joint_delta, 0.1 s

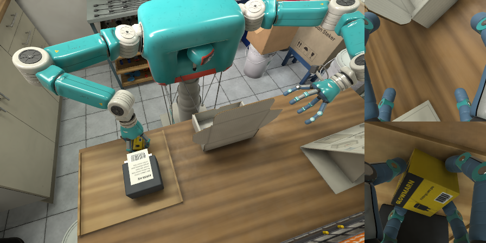R joints 76 90 -78 133 77 -70 5, 393 -345 831, 23 -4 -97, 50 86 8, 58, tips 0 -35 123, 37 0 123, 0 37 123, -36 0 123. L joints 77 80 -69 94 142 -67 20, 484 263 950, -1 -74 -67, -100 0 2, 117, tips 0 65 123, 65 0 123, 0 -65 123, -65 0 123. Torso joints 334. Base. Camera 741 -234 1488, -51 12 -85, 29 96 -4

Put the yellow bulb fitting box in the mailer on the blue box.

R499500500500500500500492t500504500i495500500m500495500r505500500 L500500500500500500500501t500500500i500500500m500499500r500500500 B500500500
